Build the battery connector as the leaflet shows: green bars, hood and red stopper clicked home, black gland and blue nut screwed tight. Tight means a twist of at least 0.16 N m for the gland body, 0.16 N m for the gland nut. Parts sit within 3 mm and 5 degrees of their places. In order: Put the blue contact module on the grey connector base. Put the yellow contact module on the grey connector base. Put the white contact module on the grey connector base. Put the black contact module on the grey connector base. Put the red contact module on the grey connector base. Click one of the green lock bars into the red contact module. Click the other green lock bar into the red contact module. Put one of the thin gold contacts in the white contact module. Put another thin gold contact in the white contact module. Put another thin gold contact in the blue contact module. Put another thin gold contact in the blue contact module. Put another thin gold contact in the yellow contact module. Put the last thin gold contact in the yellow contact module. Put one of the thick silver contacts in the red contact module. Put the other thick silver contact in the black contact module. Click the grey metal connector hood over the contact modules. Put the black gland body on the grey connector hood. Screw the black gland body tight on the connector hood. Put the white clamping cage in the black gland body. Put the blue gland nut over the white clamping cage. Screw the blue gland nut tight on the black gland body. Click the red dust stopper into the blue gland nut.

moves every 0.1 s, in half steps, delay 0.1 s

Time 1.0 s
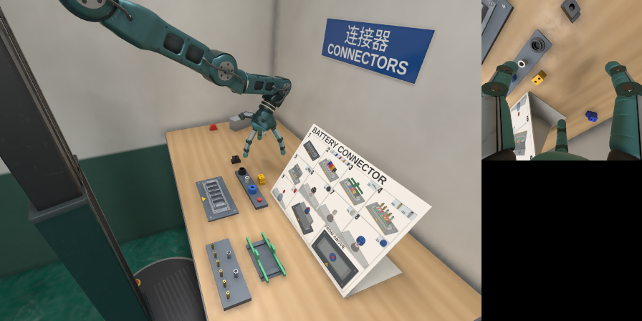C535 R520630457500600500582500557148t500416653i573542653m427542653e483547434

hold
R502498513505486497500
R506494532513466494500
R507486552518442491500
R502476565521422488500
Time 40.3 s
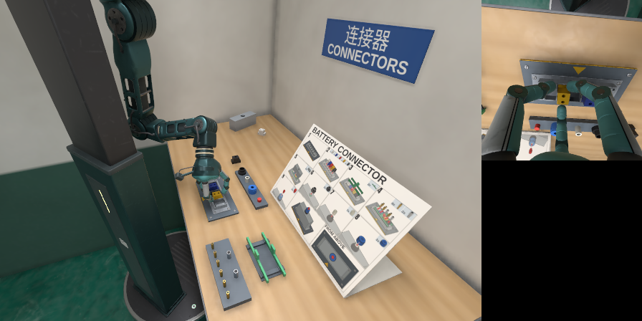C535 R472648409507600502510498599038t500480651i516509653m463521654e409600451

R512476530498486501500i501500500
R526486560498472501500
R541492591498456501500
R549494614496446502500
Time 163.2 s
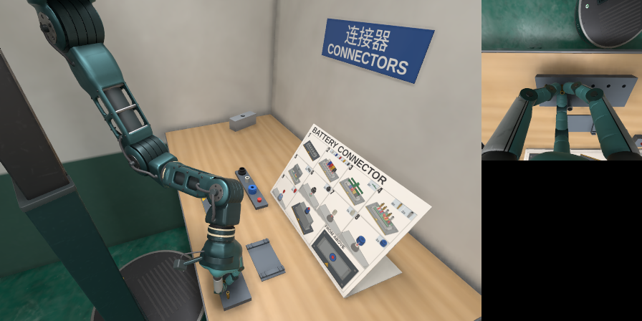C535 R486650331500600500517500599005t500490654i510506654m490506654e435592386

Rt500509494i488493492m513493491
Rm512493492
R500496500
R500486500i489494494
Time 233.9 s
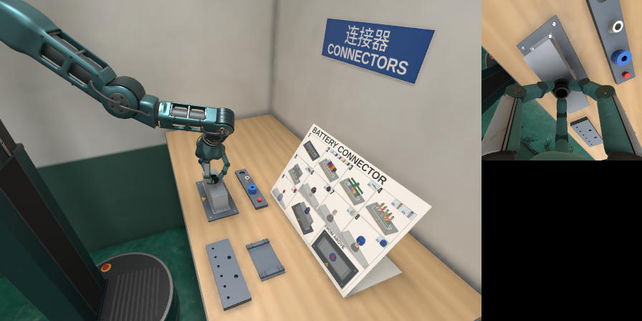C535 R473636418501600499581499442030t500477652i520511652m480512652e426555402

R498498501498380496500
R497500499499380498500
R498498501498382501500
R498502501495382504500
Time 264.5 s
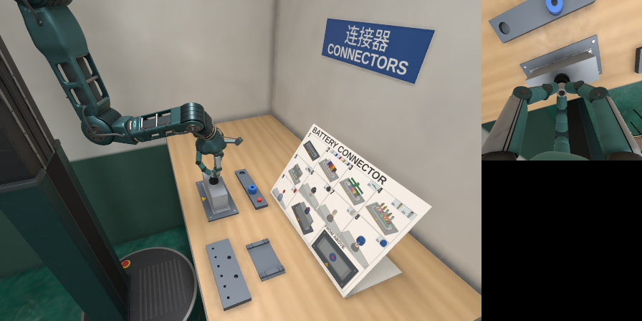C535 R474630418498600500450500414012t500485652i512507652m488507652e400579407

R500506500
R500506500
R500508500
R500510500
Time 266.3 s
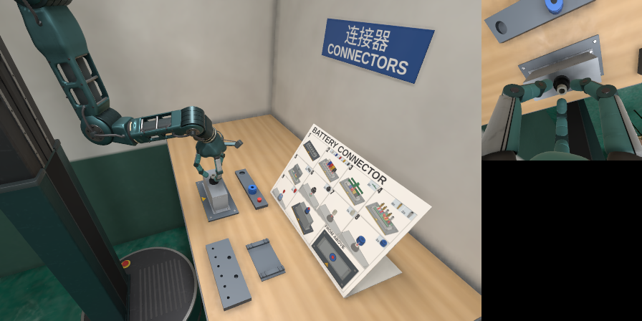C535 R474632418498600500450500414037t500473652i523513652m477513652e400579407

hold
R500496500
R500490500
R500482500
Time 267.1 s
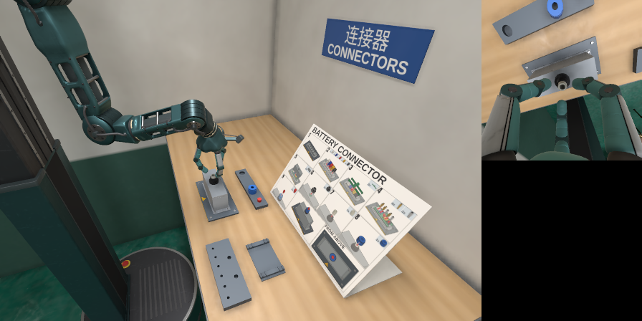C535 R476627418499600501449500414041t500471652i525514652m475514652e401579407

R612528511499516498500
R621546513499516498500
R616562511499516498500
R591566510501512497500
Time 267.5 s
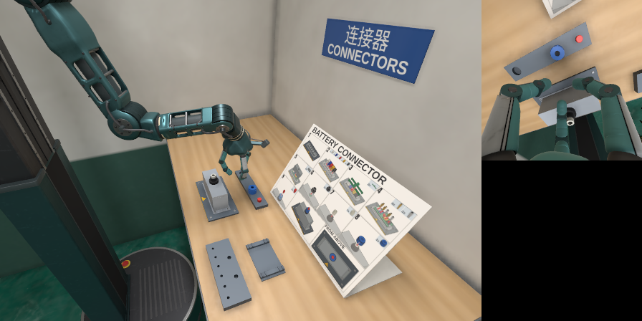C535 R498634420499600500440499420041t500471652i525514652m475514652e419575407

R552556506501508497500
R521538501
R504522500
R500512500
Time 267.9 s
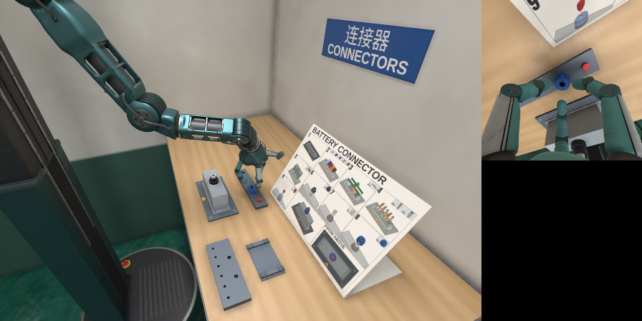C535 R508644422499600500436500423041t500471652i525514652m475514652e434569408

hold
hold
hold
hold
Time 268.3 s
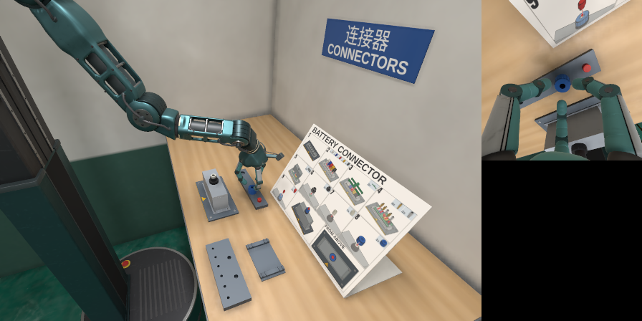C535 R508645422500600500436500423041t500471652i525514652m475514652e434569408

hold
R499504498
R499508498
R500510500
R500512500
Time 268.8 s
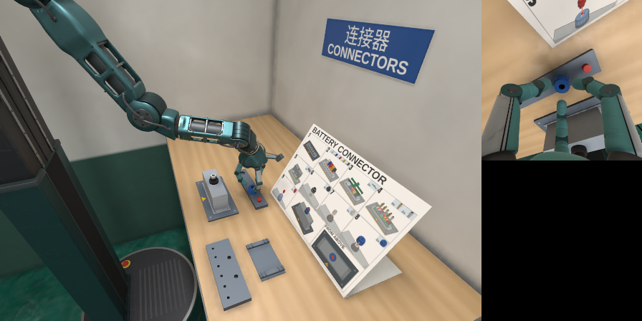C535 R508647421500600500436500423041t500471652i525514652m475514652e434569407

R500522500
R500530500
R500524500
R500514500
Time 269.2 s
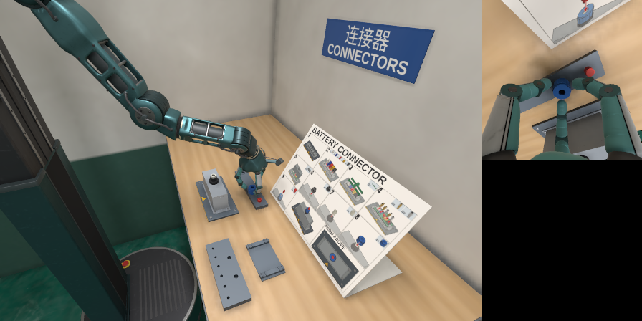C535 R508651421500600500436500423041t500471652i525514652m475514652e436568407

hold
hold
hold
Rt500505500i496498500m504498500
hold
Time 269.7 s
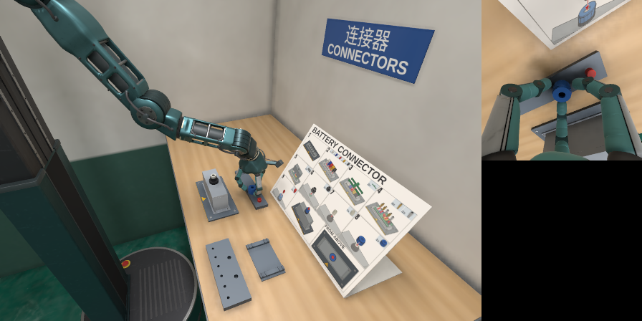C535 R508652421500600500436500423041t500471652i525514652m475514652e437567407

Ri496498500m504498500
Rt500505500i496498500m504498500
Ri496498500m504498500
Rt500505500i496498500m504498500
Rt500502499i496498498m504498498
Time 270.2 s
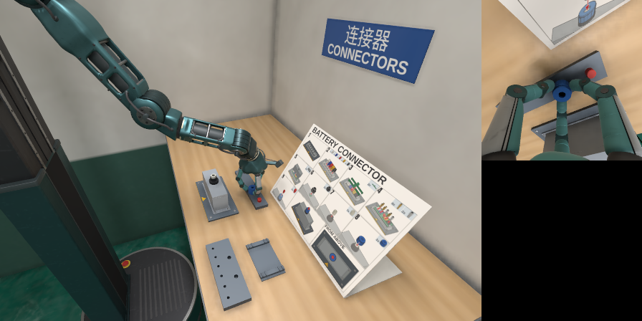C535 R508652421500600500436500423029t500478653i520512653m480512653e437567407

Rt500507496i490495495m510494495
Rt500511494i485491492m515491492
hold
R501482502
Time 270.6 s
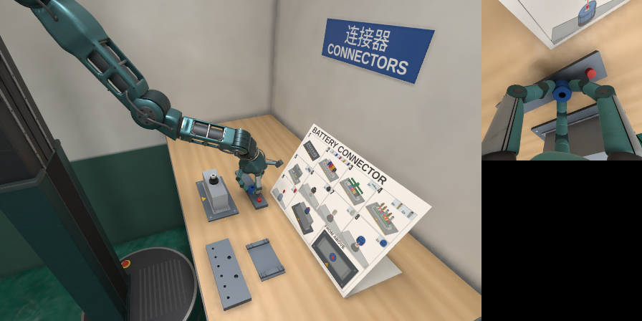C535 R508652421500600500436500423027t500479652i519511652m481511652e437567407

R500452500
R500412500
R499378498
R499390498
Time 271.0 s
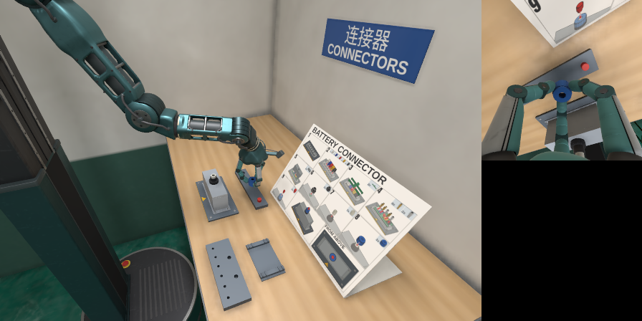C535 R509639421500600500436500423027t500479651i519511652m481511652e433570407

R499442498
R498486501
hold
hold
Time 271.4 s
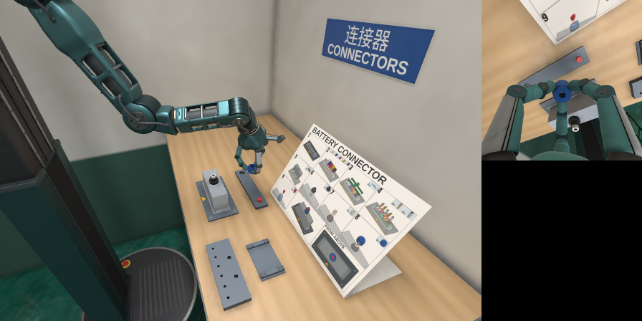C535 R508628421500600500436500423027t500479651i519511652m481511652e431571407

hold
B499500499
B491500494
B476500486
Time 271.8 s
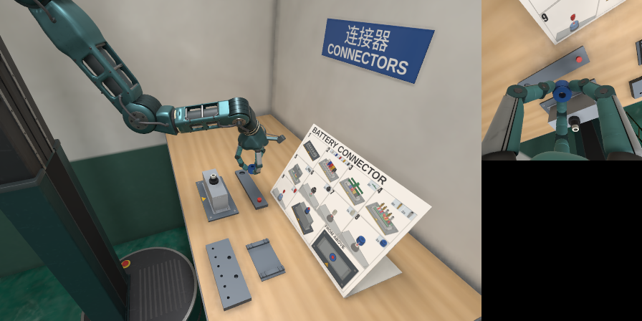C535 R508628421500600500436500423027t500479651i519511652m481511652e431571407

B460501480
B450500479
R488492494501502497500 B447500477
B451500478
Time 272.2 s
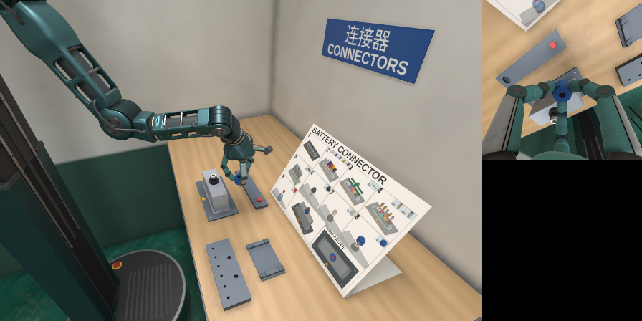C535 R493629405500600500430500429027t500479651i519511652m481511652e418571399

B462500481
B479499490
R512506506
hold
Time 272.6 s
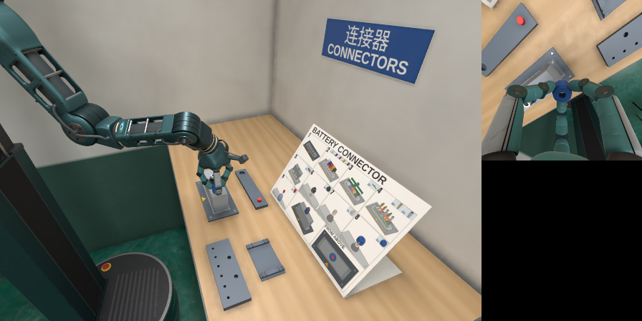C535 R479628396501600501426501433027t500479651i519511652m481511652e401571392

hold
hold
hold
hold
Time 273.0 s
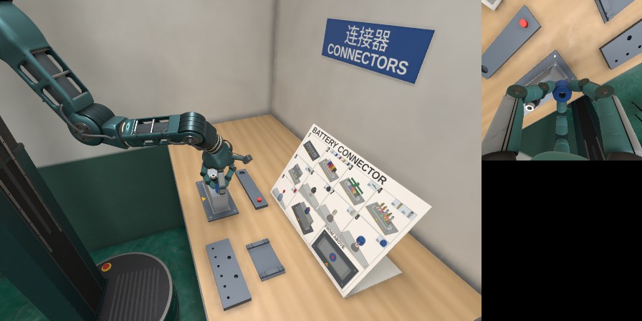C535 R481629397500600500426500432027t500479651i519511652m481511652e402571392

hold
hold
hold
hold
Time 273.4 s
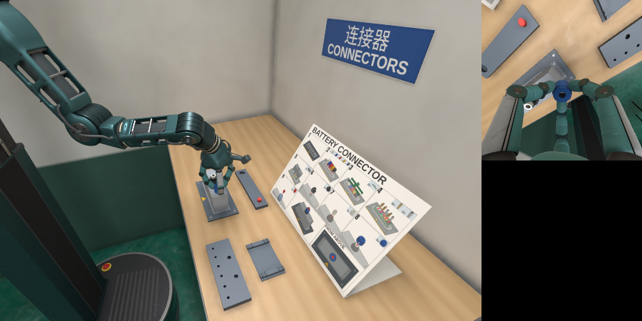C535 R481628396500600500426500433027t500479651i519511652m481511652e402571392

R497494504500478500500 B500500500
R494492507500452500500
R496492511500430500500
R497496512500416500500
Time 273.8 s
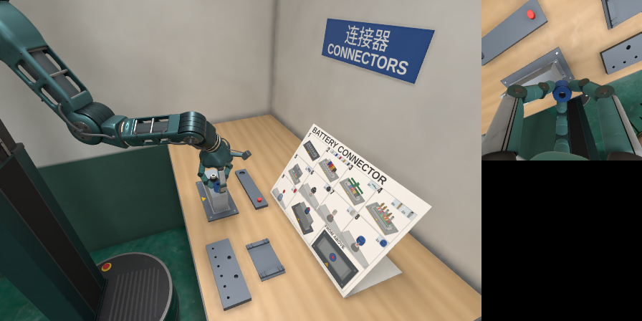C535 R480627397500600500443500418027t500479651i519511652m481511652e404570392

R498496514500408500500
R498496514500406500500
R496496515500406500500
R495496513500406500500t500509496i485493492m515492492
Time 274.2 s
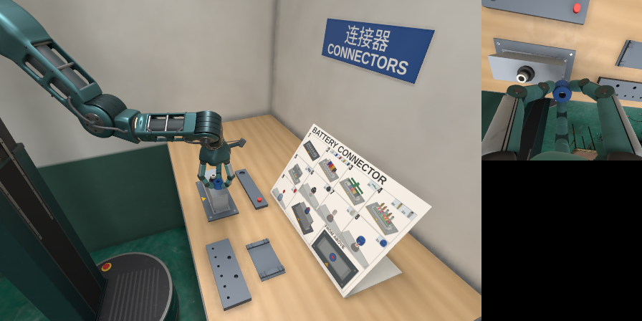C535 R479627400501600500505500400027t500479651i519511652m481511652e413564391

R496496515500406500500i485493492m515492492
R499498516499408498500i485493492m515492492
R509506514495410489500i486493493
R521510512492412477500
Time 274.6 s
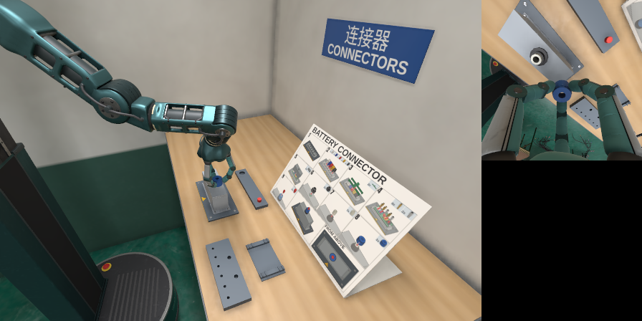C535 R479626403502600500566498425027t500479652i519511651m481511652e424556393

R525510515490410474500
R520508519491410476500
R513504523491410482500
R507502523490408489500
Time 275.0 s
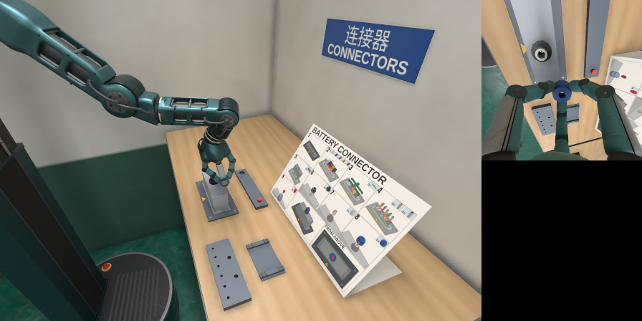C535 R484629406520598500596481480027t500479652i519511651m481511652e425555399

R498500523489406496500
R490500520487406502500
R482496518486408509500
R474492515484410514500
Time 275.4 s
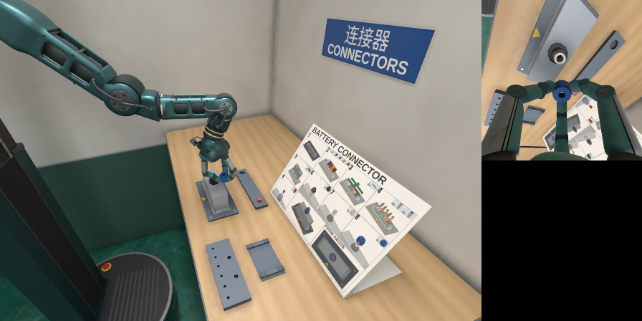C535 R483628411519598507586480546027t500479652i519511651m481511652e423556405

R468488506483412521500
R466486503483412524500
R476492505485410516500
R485498511494408505500
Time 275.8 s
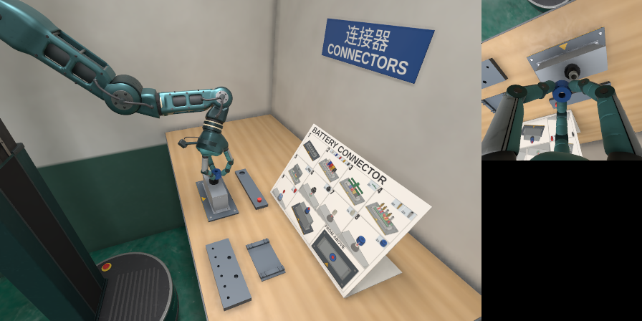C535 R476626412502600502543497590027t500479652i519511651m481511652e420558410

R492500515498408501500
R493500514499408498500
R495502513499406498500
R495502513500406500500
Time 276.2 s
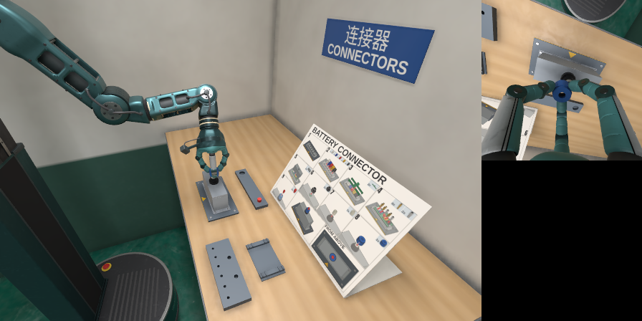C535 R475626415500600501477499597027t500479652i519511651m481511652e409565411

R493502514500406500500
R493504514499410498500
R496504511499432498500
R498502505502456499500
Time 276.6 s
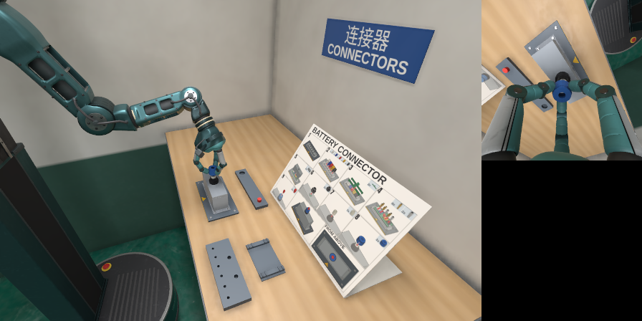C535 R474627418500600500423500563027t500479652i519511651m481511652e398572408

R499502503502476499500
R500504500500488500500
R500502500500496500500
hold
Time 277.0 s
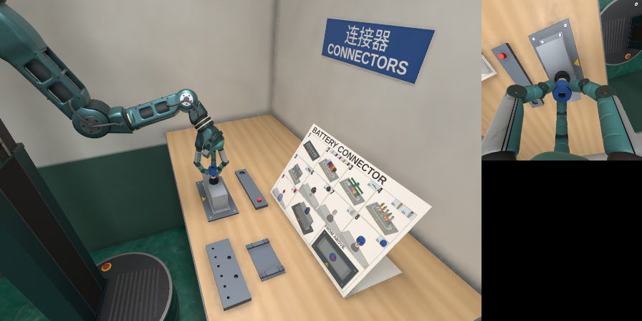C535 R474627418500600500413500550027t500479652i519511651m481511652e395573407

hold
hold
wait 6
R499510498
R499520498498500501500
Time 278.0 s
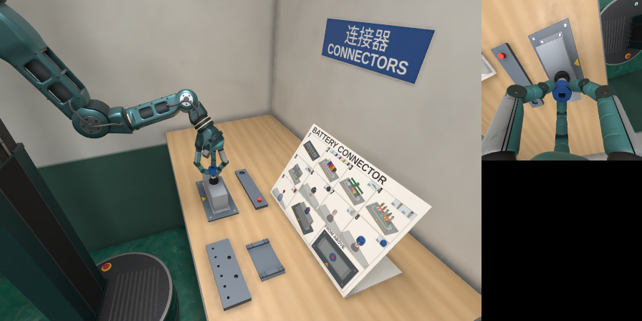C535 R473627418501600501413500550027t500479652i519511651m481511652e395573407

R499520498
R500512500
R500506500
R500506500
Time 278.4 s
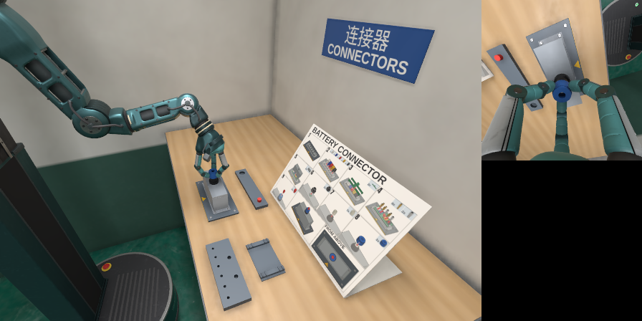C535 R473631418500600500413500550027t500479652i519511651m481511652e395573407

R500506500
R500506500
R500508500
R500510500
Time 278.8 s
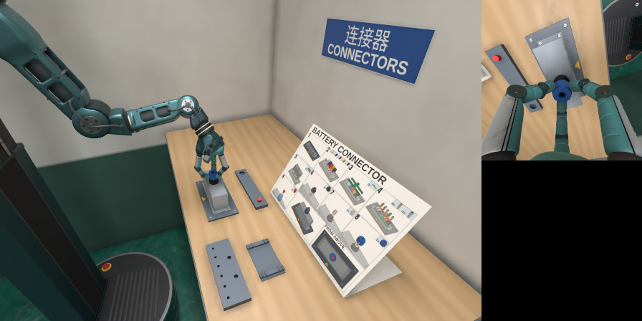C535 R473632418500600500413500550027t500479652i519511651m481511652e395573407

hold
hold
R500502500500522500500
R500502500500548500500
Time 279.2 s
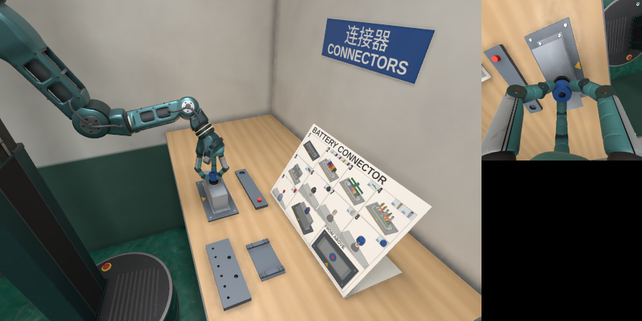C535 R473633418500600500414500551027t500479652i519511651m481511652e395573407

R500502500500578500500
R500502500500596500500
R500502500498584501500
R500502500498558501500
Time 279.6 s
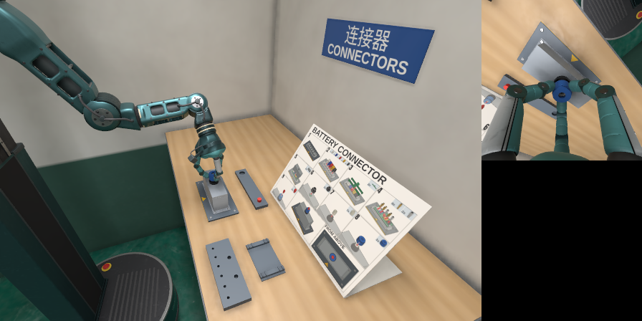C535 R473633418501600500455500589027t500479652i519511651m481511652e402570410

R500500500501542502500
R500500500501538502500
R500502500500538500500
R500502500500544500500
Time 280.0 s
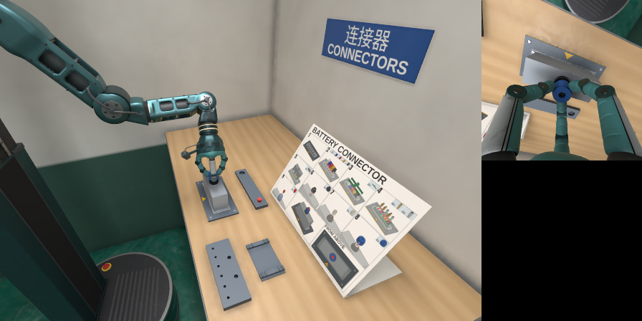C535 R473633418500600500485500599027t500479652i519511651m481511651e409565413

R500502500500568500500
R500500500500500500500
hold
hold
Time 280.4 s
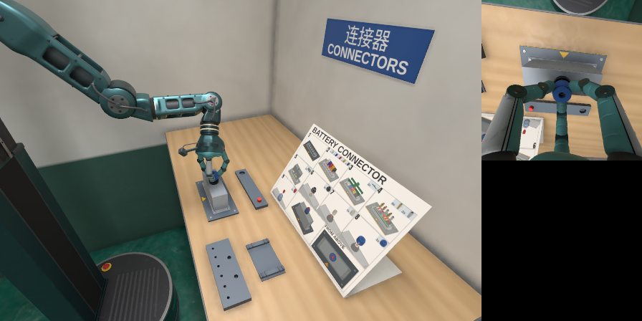C535 R473633418500600500500500600026t500479651i519511651m481511651e413562414

hold
hold
R500500500500502500500
R500500500500520500500
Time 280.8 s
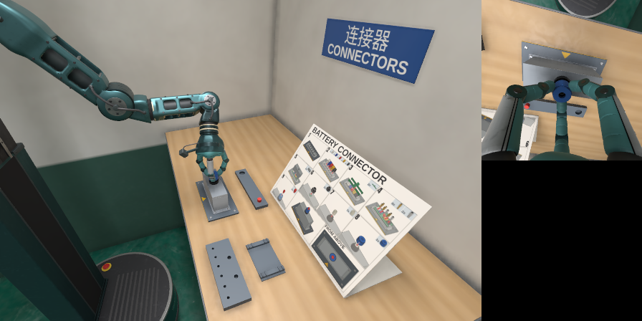C535 R473633418500600500498500600027t500479651i519511651m481511651e412563414

R502502499500546500500
R503502501501576502500
R503502501500600500500
R502502499502612499500
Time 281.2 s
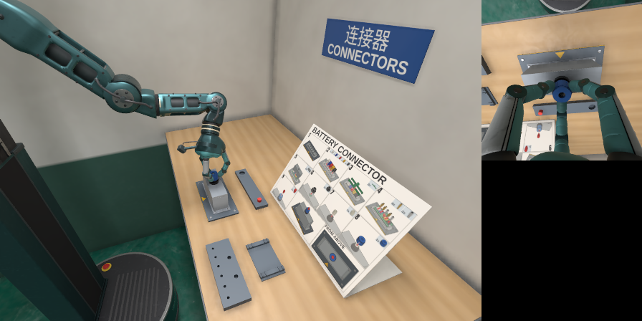C535 R473633418500600500537500593027t500479652i519511651m481511651e418558415

R502502499502616499500
R502502499504616498500
R500500500503616496500
R502500499500616500500
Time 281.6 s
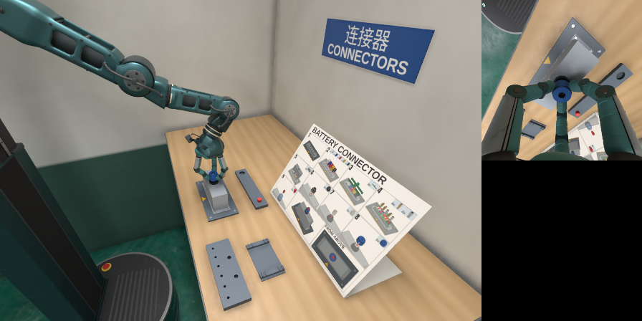C535 R473633418502600500593498536027t500479652i519511651m481511651e431546412

R502502499502616504500
R502502499502618504500
R502502499500616500500
R502502499500616500500
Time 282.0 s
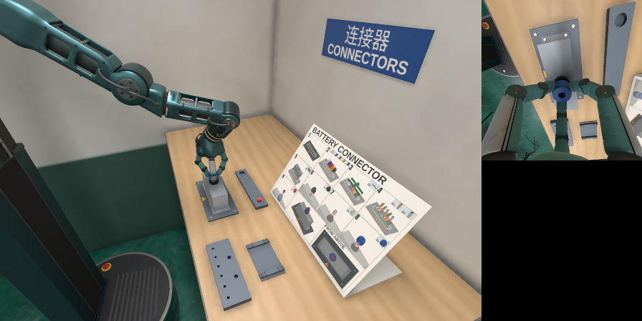C535 R473633418499600499589500455027t500479651i519511651m481511651e430549405

R501502497501616497500
R501502497501616497500
R501502497501616497500
R501502497501618497500
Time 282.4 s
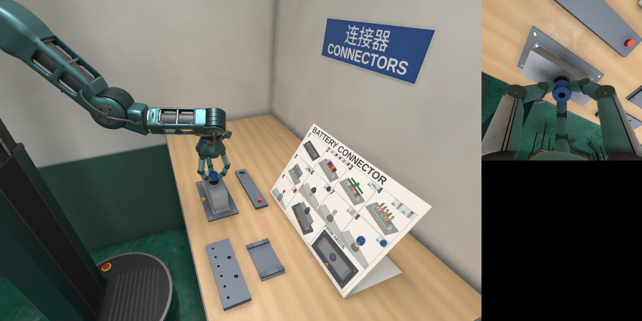C535 R473633418499600499528500404027t500479652i519511651m481511651e416563399

R501502497499618498500
R499502498499616498500t500511496i487492494m513492494
R499502498499616498500
R499502498499612498500
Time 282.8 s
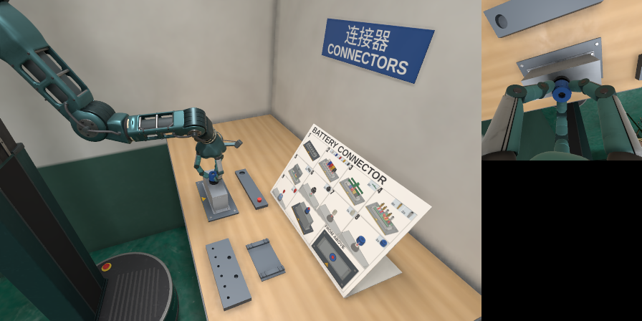C535 R473633418499600500447499415027t500479652i519511651m481511651e401571399

R499502498499606498500
R500502500498572496500
R500502500498532496500
Ri487492494m514491493
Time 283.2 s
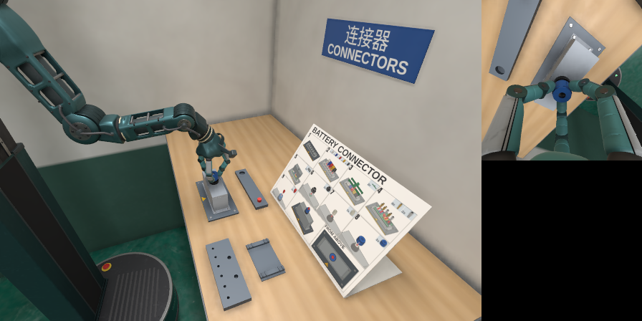C535 R473633418500600500408500461027t500479652i519511651m481511652e392575401

hold
Rt500509497i488493495m512492495
R499502498500498500500t500504499i495497498m505497498
R499502498500494500500t500499500i501500500m499500500
R499502498500482500500
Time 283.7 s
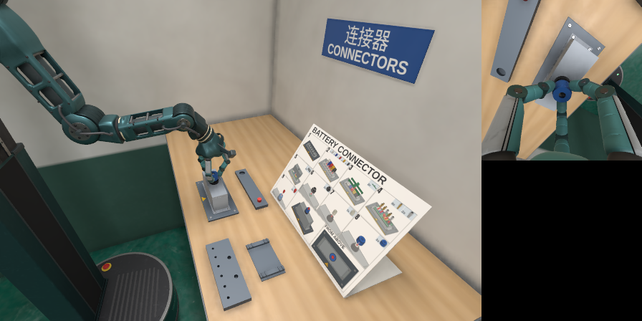C535 R473633418500600501408500461028t500478652i519511652m481511652e392575401

R500502500498468501500t500498500i501501500m499501500
R500502500498438501500t500498500i502501500m498501500
R502500499500408500500i502501500
R502498499502390499500t500499499
